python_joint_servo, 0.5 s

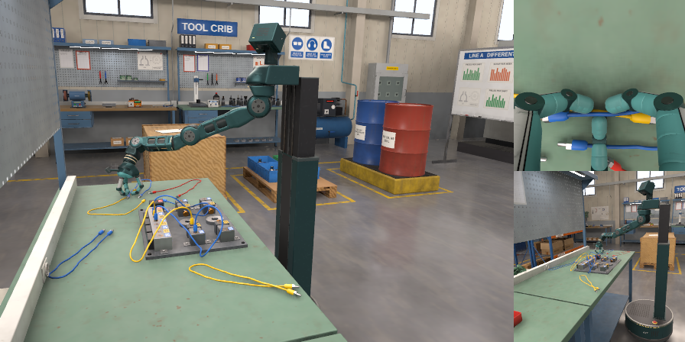R joints 25 59 26 39 -72 103, 652 -189 849, 1 0 -100, -72 -69 -1, 17, tips 0 -17 136, 15 8 136, -14 8 136. Torso joints 646. Base. Camera 682 1664 1414, -33 -91 -24, -94 33 2
arm.servo_j([0.430, 1.035, 0.454, 0.682, -1.254, 1.805])
arm.gripper.move(0.017)
arm.move_thumb(0.000, -0.017, 0.136)
arm.move_index(0.015, 0.008, 0.136)
arm.move_middle(-0.014, 0.008, 0.136)
torso.move(0.646)
base.move(0.000, 0.000, 0.000)

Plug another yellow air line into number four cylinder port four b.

arm.servo_j([0.430, 1.033, 0.454, 0.683, -1.253, 1.805])
arm.gripper.move(0.007)
arm.move_thumb(0.000, -0.013, 0.136)
arm.move_index(0.011, 0.006, 0.136)
arm.move_middle(-0.010, 0.006, 0.136)
